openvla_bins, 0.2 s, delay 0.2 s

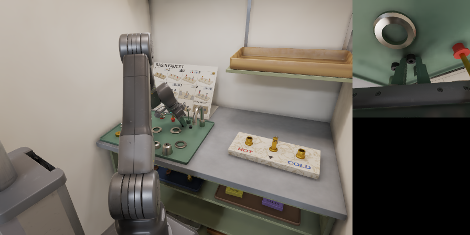R 38 31 1180, 43 67 60, -49 -38 78, 16. Camera 609, -6 -88 -47

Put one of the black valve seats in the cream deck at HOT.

127 110 113 128 128 128 25
